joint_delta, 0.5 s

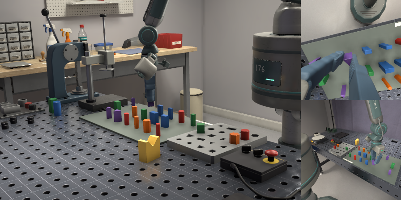R joints 28 59 99 0 22 -11, 519 -256 72, 0 0 -100, 29 96 0, 20. Torso joints 404. Base. Camera 1148 1090 425, -41 -88 -24, -90 43 -4

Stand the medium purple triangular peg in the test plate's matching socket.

R412429567508509582481 B500500500
